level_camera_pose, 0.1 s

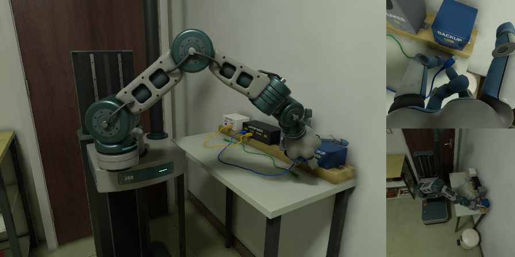R 372 343 766, 50 76 40, 16 38 -91, 9, tips 0 -31 160, 118 0 143, 0 -3 149, 24 0 98. Base. Camera 421, 0 28 96, 100 1 0
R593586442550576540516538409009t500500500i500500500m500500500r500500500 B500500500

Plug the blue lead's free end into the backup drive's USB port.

R593587443543576549530539413000t500513496m500489492
